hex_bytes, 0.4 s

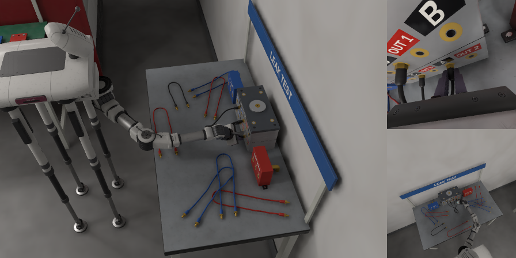R 237 1573 1265, 61 68 40, 14 40 -91, 14. Base. Camera 1621, -1 76 64, 100 2 0

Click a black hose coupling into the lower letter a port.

7BE8017C9800800800FFF8087FF802
